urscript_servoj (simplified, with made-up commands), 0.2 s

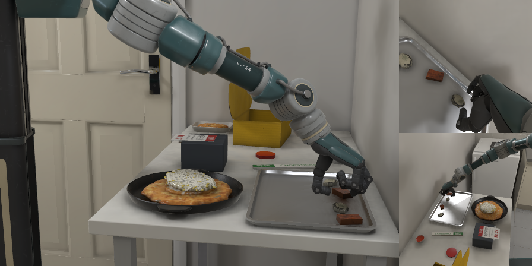R joints 51 47 -77 59 50 -31 39, 641 -362 33, -1 0 -100, 99 -14 -1, 22, tips 16 21 107, 17 73 108, 6 43 74, -10 40 66, -22 39 60. Torso joints 854. Base. Camera 288 -1330 369, 7 98 -20, 100 -7 0
servoj([0.8881, 0.8163, -1.3402, 1.0246, 0.8703, -0.5360, 0.6748])
rq_move(196)
set_thumb([0.016, 0.021, 0.107])
set_index([0.017, 0.073, 0.108])
set_middle([0.006, 0.043, 0.074])
set_ring([-0.010, 0.040, 0.066])
set_little([-0.022, 0.039, 0.060])
set_torso([0.854])
set_base([0.000, 0.000, 0.0000])

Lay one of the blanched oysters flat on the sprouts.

servoj([0.8658, 0.7675, -1.3470, 0.9479, 0.8954, -0.4697, 0.6156])
set_base([0.000, 0.000, 0.0001])
